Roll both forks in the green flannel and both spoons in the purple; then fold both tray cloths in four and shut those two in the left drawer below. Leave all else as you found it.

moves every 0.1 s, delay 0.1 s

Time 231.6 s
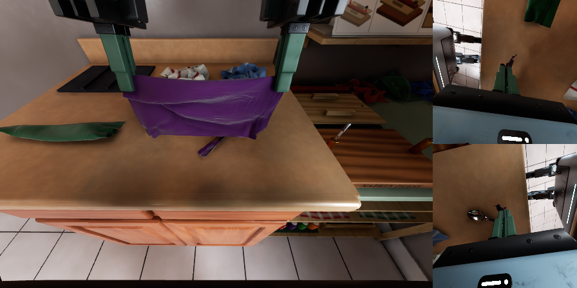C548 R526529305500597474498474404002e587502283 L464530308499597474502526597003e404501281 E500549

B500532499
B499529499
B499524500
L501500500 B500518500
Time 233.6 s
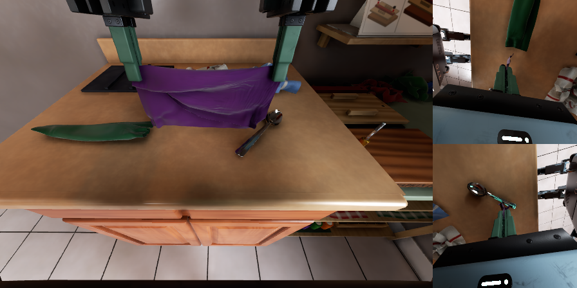C548 R527527317500599488498488401002e587501284 L465529320500599488502512599003e410500282 E500549

R502497538515499500500 L503496537515500499500
R502498538515500500500e495495499 L503498538515500500500
R501500538515500500500 L502500538515500500500
R501502538516500500500 L501502537516500499500
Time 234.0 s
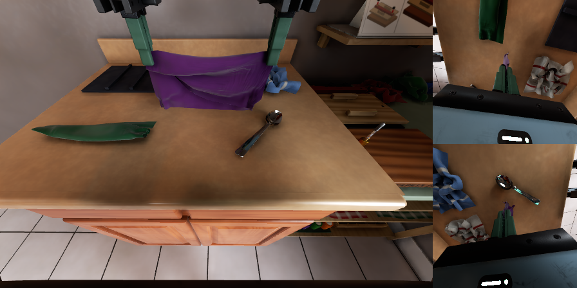C548 R528526333500600509498509400002e584499283 L466528336500600509502491600003e413499283 E500549

R501505536516500499500 L501504536516500499500
R500507533515500499500 L501506533515501499500e499503502
R500509525513500500500 L501509526513501500500e496503500
R500511517510500500500 L501511517510500500500e493504499
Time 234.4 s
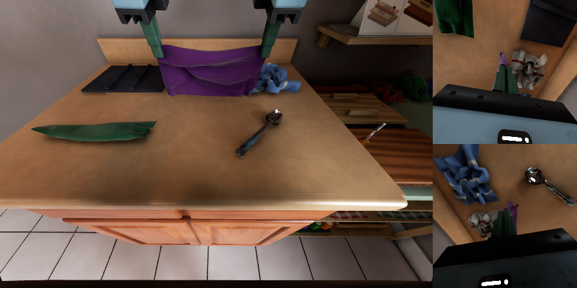C548 R528529348501595531499531405002e585501285 L466530351501595531502469595003e413501284 E500549

R500515507 L500515507
R500518498502500500500 L499517498502500499500
R500519492502500500500 L499519492502500499500
R500518487502500501500e515503496 L499519488503500500500
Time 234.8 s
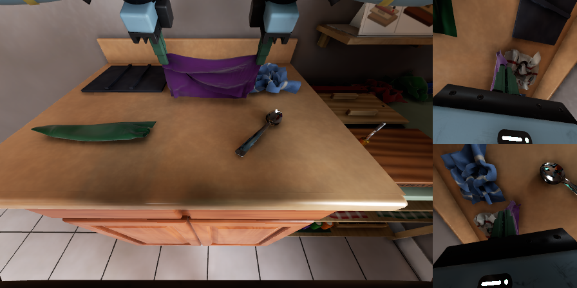C548 R528535350501592538499538408002e589505285 L466537353501592538502462592003e408504284 E500549

R500517485503500500500 L500518485503500500500
R500516484504500500500 L499516484504500500500
R499516484504500500500 L499516484504500500500
R500516483504500500500 L499516484504500500500
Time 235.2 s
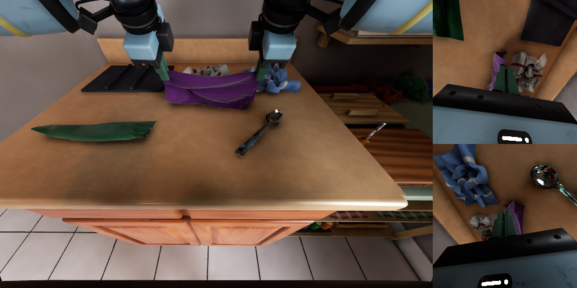C548 R528542343501590543499543410002e595506283 L466544346501590543502457590003e401507282 E500549

R500516483504500500500 L499516484504500500500
R500515484504500500500 L499516484504500500500
R500514484504500500500 L500515484504500500500e489503495
R500513484505500500500 L499513485505500500500e490500494
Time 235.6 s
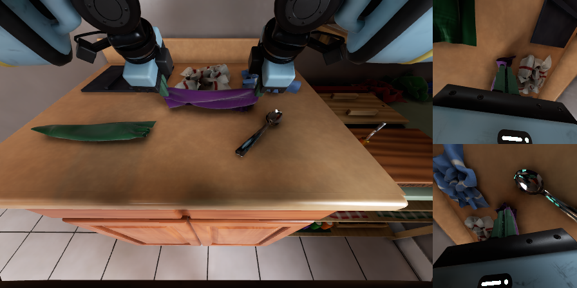C548 R527549336501587549499549413002e600508282 L466551339501587549501451587003e396509280 E500549

R500512485505500500500 L499511485506500500500
R500511485505500500500 L500511486506500499500
R500511486506500500500 L500512486506500500500
R500511486506500499500 L499511486506500500500
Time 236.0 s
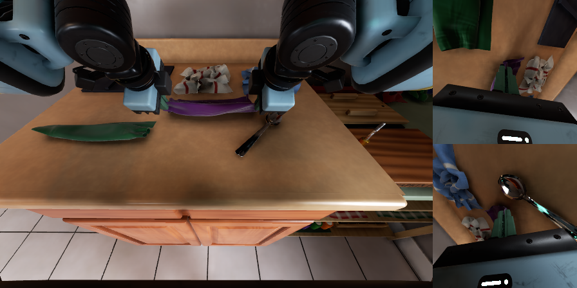C548 R527554330501583556499556417002e603509281 L466556333501583556501444583003e393510278 E500549

R500510487506500499500 L499509487506500500500
R500508488505500500500 L499508488505500500500
R500507490504500500500e500499499 L500507491504500500500
R500505492e500498499 L500505493
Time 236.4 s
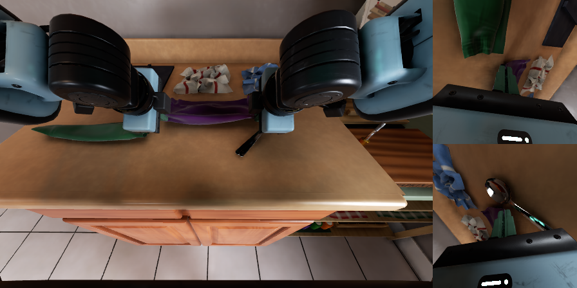C548 R528558324501578563499563422002e604510280 L466560327501578563501437578003e391512277 E500549

R499502496501500500500e500499500 L500503496501500500500
hold
hold
hold
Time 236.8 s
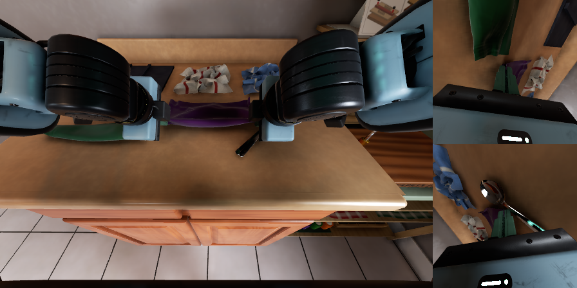C548 R527559323501577564499564423002e603510280 L466561326501577564501436577003e390512277 E500549

R500499500500500500512 L500499500500500500511
R500498500 L500498500
R500498500 L500497500
R500499500
